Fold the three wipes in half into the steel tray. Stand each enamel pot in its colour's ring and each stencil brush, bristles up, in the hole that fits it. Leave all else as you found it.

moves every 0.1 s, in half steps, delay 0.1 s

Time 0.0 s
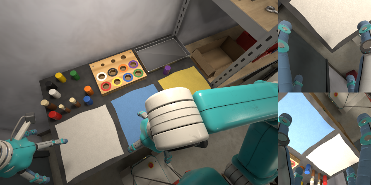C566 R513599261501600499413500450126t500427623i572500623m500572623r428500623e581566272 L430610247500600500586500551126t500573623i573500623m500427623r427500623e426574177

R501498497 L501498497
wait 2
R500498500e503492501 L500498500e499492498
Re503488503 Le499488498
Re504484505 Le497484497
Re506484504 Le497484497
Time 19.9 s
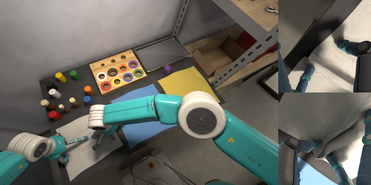C566 R473660274501600498457502590015t500483619i582500619m500511617r419500619e538576271 L424659252500600500457500590057t500536623i597500608m500465623r404500609e418560196

Rt500499502m500503503
Rt500499502i499500500m500504503r501500500 Lm500495501
Rt500499502i504500498r497500498 Lt500504500
Ri505500496m500503502r494500497
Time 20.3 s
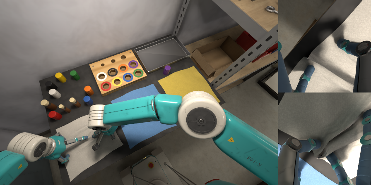C566 R473660274501600498457502590018t500483621i579500621m500514620r421500620e538576271 L424659252500600500457500590058t500536624i596500608m500464623r404500608e418560196

Rt500498501i507500496r492500496 Lt500504500m500495501
Ri508500494r492500495
Ri509500493m500502501r494500496
Ri508500494r495500496 Lt500501500
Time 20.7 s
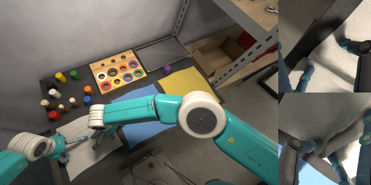C566 R473660274501600498457502590020t500483621i587500616m500516621r413500616e538576271 L424659253500600500457500590061t500539623i596500608m500464623r404500608e418560196

Rt500497501i506500495r496500497 L501504497
Ri505500496r496500497 L501506497t500500501
hold
Ri503500497m500503501r498500498 L500508496
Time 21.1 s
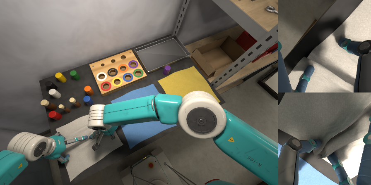C566 R473660274501600498457502590021t500482622i592500612m500516621r408500612e538576271 L424659253500600500457500590061t500538623i596500608m500463623r404500608e418561196

L502508495t500499500m500495502
Rr499500499 L502508495500500500500m500496502
hold
Ri504500497r499500499
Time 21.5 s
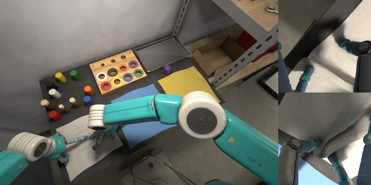C566 R473660274501600498457502590021t500482622i591500613m500516621r406500610e538576271 L424659253500600500457500590060t500537624i596500608m500464623r404500608e418560196

Lt500499499
hold
Lt500494500m500504501
Lt500495500m500505500
Lm500505500
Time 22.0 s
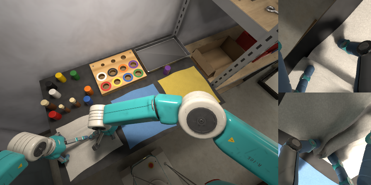C566 R473660274501600498457502590021t500482622i594500610m500516621r406500610e538576271 L424659252500600500457500590056t500534623i596500608m500465623r404500608e418561196

Lt500494500m500505500
Lm500501500
L501506497
Lt500494498i499500501m500508498r501500501
Lt500489496i497500503m500517496r505500504
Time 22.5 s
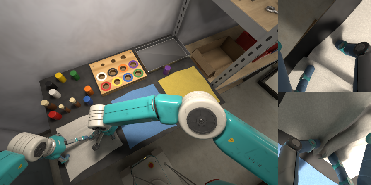C566 R473660274501600498457502590021t500482622i594500610m500516621r406500610e538576271 L424659253500600500457500590055t500532624i596500608m500464623r404500608e418560196

L500508496t500485494i494500505m500523493
L499506498i493500505m500521494r505500504
Lt500491497i494500505m500515495r505500504
L501502497t500494499i495500504m500509498r505500504
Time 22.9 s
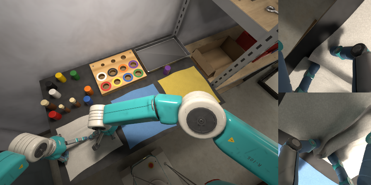C566 R473660274501600498457502590022t500481622i594500610m500516621r406500610e538576271 L424660252500600500457500590020t500518618i590500614m500484617r409500612e418561196

L501504497t500494500i494500504m500506499r506500504
L501504497t500495500i495500503m500505500r506500504
L503506497t500494499m500505499r506500504
Lt500493499i496500502m500506499r506500503
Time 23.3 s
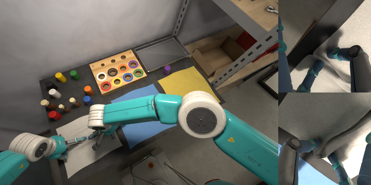C566 R473660274501600498457502590022t500481622i594500610m500516621r406500610e538576271 L423660253500600501457499590008t500513618i584500618m500491616r415500617e418561197

Lt500493499i495500503m500506498r506500503
Lt500493499i495500503m500506498r505500503
L502508493t500494499i496500502m500507498r505500503
Lt500494498m500508497r505500502
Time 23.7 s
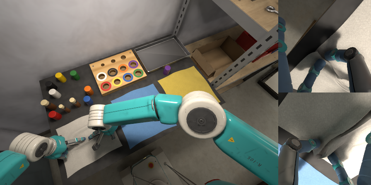C566 R473660274501600498457502590022t500481622i594500610m500516621r406500610e538576271 L424660253500600501457499590001t500508618i579500620m500493617r420500620e418561197

Lt500494498r503500501
Rt500501500m500498500 L500508496t500493498i498500501m500509496
Rt500505499i499500501m500493498r502500502 Lr503500501
Rt500509497i496500503m500487495r504500503
Rt500509496i494500505m500487494r505500504 Lt500493497m500510495
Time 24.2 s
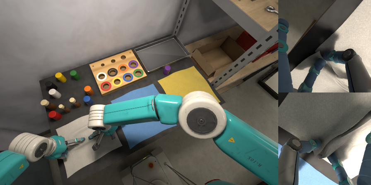C566 R473660274501600498457502590013t500485621i593500611m500511620r407500611e538576271 L424660253500600501457499590000t500507619i576500622m500493618r423500621e418561196

Rt500507497i494500505m500490495r505500504
Ri495500504r506500504
Rt500503499i496500503m500496499r506500504
Rt500503499i497500502r506500504
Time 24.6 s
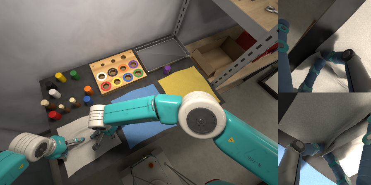C566 R473660274501600498457502590001t500490619i587500616m500505617r414500616e538576271 L424660253500600501457499590000t500506620i576500622m500493618r423500621e418561196

Rt500504499r506500503
Rt500505498m500495498r506500503
Rt500506498i498500501m500494498r506500503
Rm500494497
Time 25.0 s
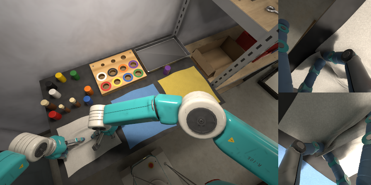C566 R473660274501600498457502590001t500490620i585500618m500504618r420500619e538576271 L424660253500600501457499590000t500506620i576500622m500493618r423500621e418561196

Rt500506497i497500501m500493497r503500502
R498500501t500507497i497500502r503500502
Ri496500502
Ri496500502
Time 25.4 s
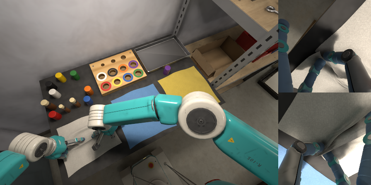C566 R473660274501600498457502590001t500490621i580500620m500504619r423500622e538576271 L424660253500600501457499590000t500506620i576500622m500493619r424500621e418561196

Ri498500501m500492495 Lr501500501
Rt500508496i498500501
Ri498500501
R500494500 L502504495
R500486500 L502496495
R498480501503500501500i498500500m500491495 L501488497m500511494
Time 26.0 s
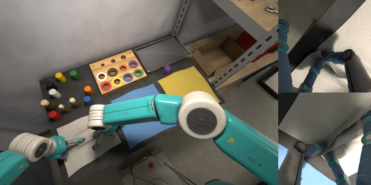C566 R473659275501600498457502590000t500491621i578500621m500505619r424500622e538575271 L424660252500600500457500590000t500506620i576500622m500493619r424500622e418561196

R499478498 L501482497t500493496
R500478496i498500500 L502478499
R500478496 L502478499
R499480498 L502478499
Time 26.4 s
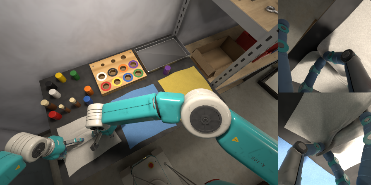C566 R472655274500600499457501590000t500491621i575500621m500504619r424500622e539572271 L424656252500600500457500590000t500506620i576500622m500494619r424500622e418559195

R500480500 L502480499497500499500
R502486499 L502486499
hold
hold
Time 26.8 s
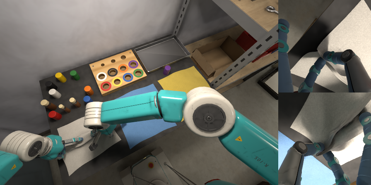C566 R472653274500600499457501590000t500491621i575500622m500504619r424500622e539571271 L424654253500600499457501590000t500506620i576500622m500494619r424500622e418558195

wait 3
R501498497
hold
hold
R501490497 L502490499
R501482497503500501500 L502480499
R500472500 L501470497503500501500
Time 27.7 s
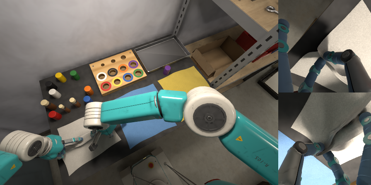C566 R472650274500600500457500590000t500491621i575500622m500504619r424500622e539569271 L424651253500600499457501590000t500506620i576500622m500494619r424500622e418557194

R500466500 L501464497
R500460500 L501458497
R502454499e505470496 L501450497
R502452499 L501450497
